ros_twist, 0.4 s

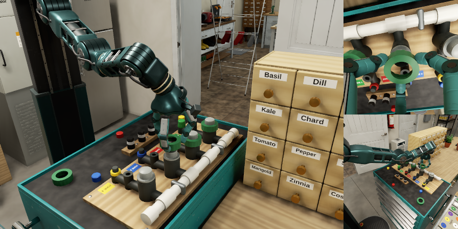R 692 63 114, -1 0 -100, -40 -92 0, 51, tips 0 -32 152, 30 17 152, -30 17 152. Base. Camera 1226 -330 504, -73 54 -42, 61 79 -4

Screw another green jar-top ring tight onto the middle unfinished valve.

twist: {linear: {x: 0.002, y: 0.004, z: -0.030}, angular: {x: -0.02, y: -0.01, z: 0.00}}
gripper: {position: 0.037}
thumb: {thumb_x: 0.000, thumb_y: 0.000, thumb_z: 0.000}
index: {index_x: 0.000, index_y: 0.000, index_z: 0.000}
middle: {middle_x: 0.000, middle_y: 0.000, middle_z: 0.000}
cmd_vel: {linear: {x: 0.000, y: 0.000}, angular: {z: 0.000}}
